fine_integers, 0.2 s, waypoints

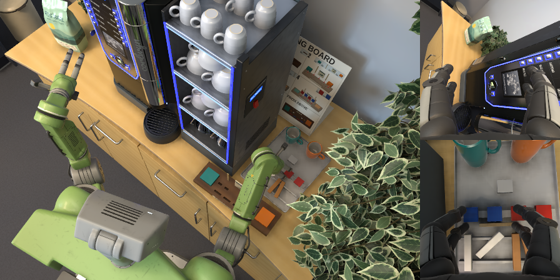R 648 -192 41, 44 -10 -89, -26 -97 -2, 83, tips 18 -50 147, 18 49 147, -18 50 147, -18 -50 146. L 443 524 441, 74 50 -44, 60 -20 78, 126, tips 18 74 147, 18 -74 147, -18 -74 147, -18 74 147. Base. Camera -19 -275 1493, 39 23 -89, 47 -88 -2
64760,-19236,4103,29831,-4031,7233,8298,1812,-4957,14681,1842,4942,14661,-1842,5039,14654,-1842,-5009,14648,44284,52419,44051,16929,18146,15055,12610,1842,7399,14658,1842,-7407,14654,-1842,-7407,14654,-1842,7406,14655,0,0,0

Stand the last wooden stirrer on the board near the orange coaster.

64928,-18818,3130,29964,-4084,7209,8312,1813,-4976,14679,1842,4976,14659,-1842,5034,14659,-1842,-4974,14650,44303,52436,44030,16914,18136,15064,12610,1842,7400,14657,1842,-7408,14653,-1842,-7408,14653,-1842,7408,14653,7,8,-1
